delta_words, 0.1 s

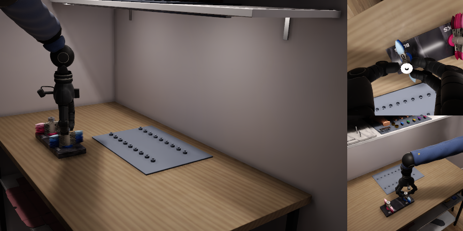R -359 456 1275, 0 100 0, -18 0 98, 23, tips 0 -23 158, 15 22 160, -15 23 160. Base. Camera 534, 1 29 96, 100 -3 0

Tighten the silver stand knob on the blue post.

R right 1 ccw 23 close 1t500499501i500499500m500500500 B500500500
